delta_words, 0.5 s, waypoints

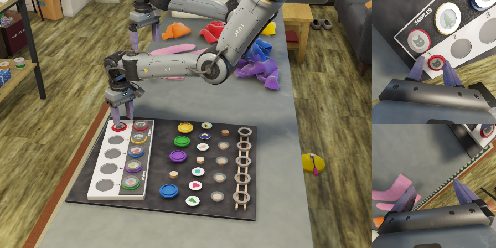R -157 622 1484, 0 100 0, -69 0 -73, 94. L -226 796 1227, 0 100 0, -71 0 -70, 47. Base. Camera 859, 0 56 83, 100 1 0

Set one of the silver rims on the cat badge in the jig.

R right 1 L right 203 up 9 near 15 tipaway 0 open 12 B500500500
